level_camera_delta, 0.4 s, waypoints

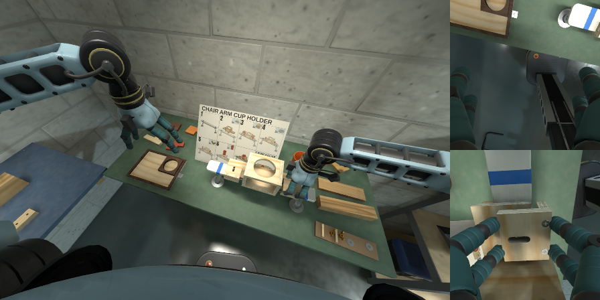R 245 505 235, 0 100 -1, -35 -1 -94, 50, tips 19 -33 131, 19 33 131, -19 34 131, -19 -31 131. L -202 323 282, 0 100 0, 99 0 -11, 112, tips 19 66 131, 19 -66 131, -19 -66 131, -19 66 131. Base. Camera 696, 0 78 62, 100 0 0

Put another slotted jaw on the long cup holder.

R501517503500500500485t500515497i500476494m500476494r500524493 L500500500
